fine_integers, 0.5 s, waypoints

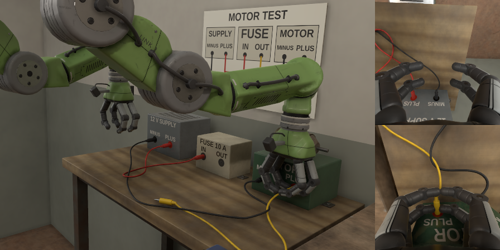R 523 -261 30, -5 0 -100, 2 100 0, 0, tips 18 -1 129, 18 12 131, -18 9 128, -18 -12 129. L 418 263 86, 0 0 -100, 0 100 0, 50, tips 18 33 132, 18 -33 132, -18 -33 132, -18 33 132. Base. Camera -143 -673 336, 65 73 -21, 75 -66 4
52294,-26101,2983,-332,-30948,33,0,1833,-142,12926,1842,1229,13051,-1842,918,12827,-1842,-1150,12889,41844,26329,8563,-45,31412,41,5020,1800,3315,13234,1842,-3304,13198,-1842,-3334,13232,-1842,3312,13236,0,0,0

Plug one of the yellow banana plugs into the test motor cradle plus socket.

52382,-26134,3129,-274,-30929,79,0,1838,1177,11545,1842,-338,12352,-1842,-1429,11129,-1842,1422,10997,42114,26325,8437,-45,31438,39,5024,1885,3317,13273,1842,-3363,13146,-1842,-3331,13298,-1842,3322,13243,49,0,6
